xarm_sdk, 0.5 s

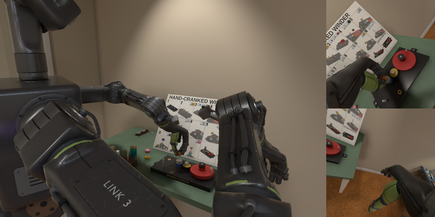R 433 -332 967, -1 0 -100, 100 1 -1, 96, tips 15 -12 123, 21 106 124, 4 106 125, -13 107 122, -28 104 102. L 481 30 889, -1 -1 -100, -100 -2 1, 8, tips 15 -34 124, 24 -57 125, 6 -56 125, -10 -43 56, -22 -42 51. Base. Camera 17 -589 1264, 52 82 -24, 85 -53 -1
right.set_servo_cartesian([433.0, -331.9, 967.3, -179.5, -0.2, 90.3])
right.set_gripper_position(850)
right.move_thumb(15.0, -12.1, 123.1)
right.move_index(21.1, 105.7, 124.2)
right.move_middle(4.0, 106.4, 125.3)
right.move_ring(-12.5, 106.7, 121.6)
right.move_little(-28.1, 104.4, 102.2)
left.set_servo_cartesian([480.8, 29.8, 889.3, 179.6, -0.4, -88.7])
left.set_gripper_position(67)
left.move_thumb(15.3, -33.6, 124.2)
left.move_index(23.6, -57.0, 125.3)
left.move_middle(5.8, -55.5, 125.1)
left.move_ring(-10.1, -43.3, 55.7)
left.move_little(-22.2, -42.1, 50.7)
base.move(0.0, 0.0, 0.0)

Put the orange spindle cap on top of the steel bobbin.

right.set_servo_cartesian([433.0, -331.8, 967.5, -179.6, -0.1, 90.3])
right.move_thumb(14.9, -12.0, 123.1)
right.move_index(21.1, 105.6, 124.3)
right.move_ring(-12.6, 106.7, 121.6)
right.move_little(-28.2, 104.3, 102.2)
left.set_servo_cartesian([481.0, 31.7, 889.2, 179.6, -0.4, -88.7])
left.set_gripper_position(0)
left.move_thumb(15.8, -44.6, 121.2)
left.move_index(22.3, -50.8, 123.1)
left.move_middle(5.4, -50.1, 122.3)
left.move_ring(-10.3, -43.5, 55.6)
left.move_little(-21.7, -41.7, 50.9)
base.move(0.1, -0.1, 0.0)
